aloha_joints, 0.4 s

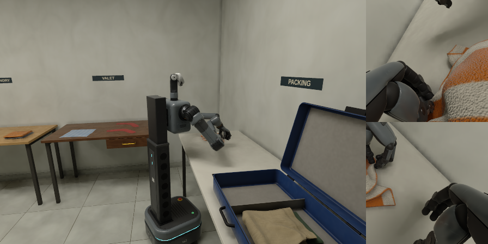R joints 25 33 -49 119 7 -90 69, 523 -78 84, 1 3 -100, 99 -14 0, 45, tips 16 16 124, 26 77 125, 6 78 125, -15 78 121. L joints 52 31 -47 63 84 -61 -49, 667 102 16, 0 1 -100, -28 96 1, 0, tips 19 -45 120, 25 -60 125, 6 -60 125, -13 -54 121. Torso joints 657. Base. Camera -735 -1499 723, 48 84 -25, 86 -50 -2
[0.907, 0.547, -0.812, 1.097, 1.473, -1.071, -0.860, 0.00, 0.019, -0.045, 0.120, 0.025, -0.060, 0.125, 0.006, -0.060, 0.125, -0.013, -0.054, 0.121, 0.429, 0.582, -0.850, 2.075, 0.125, -1.572, 1.204, 0.47, 0.016, 0.016, 0.124, 0.026, 0.077, 0.125, 0.006, 0.078, 0.125, -0.015, 0.078, 0.121, 0.657, 0.000, 0.000, 0.000]

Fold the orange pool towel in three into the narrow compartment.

[0.906, 0.556, -0.812, 1.112, 1.469, -1.079, -0.849, 0.00, 0.022, -0.071, 0.106, 0.023, -0.038, 0.115, 0.006, -0.048, 0.120, -0.013, -0.052, 0.121, 0.430, 0.582, -0.850, 2.074, 0.125, -1.572, 1.204, 0.47, 0.016, 0.016, 0.124, 0.026, 0.077, 0.125, 0.006, 0.078, 0.125, -0.015, 0.078, 0.121, 0.657, 0.000, 0.000, 0.000]
